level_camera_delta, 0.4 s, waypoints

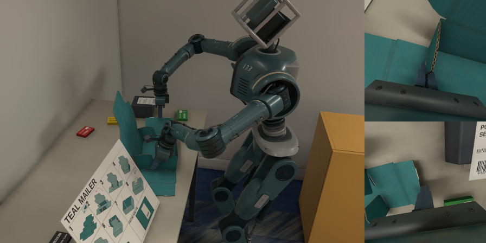R -84 925 1696, -1 100 2, -3 -2 100, 0. L -95 968 1313, -40 91 -2, -7 0 100, 2. Base. Camera 986, 1 49 87, 100 -3 0

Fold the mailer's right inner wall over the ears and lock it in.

R498505521498500500500 L500513499500500500498 B500500500
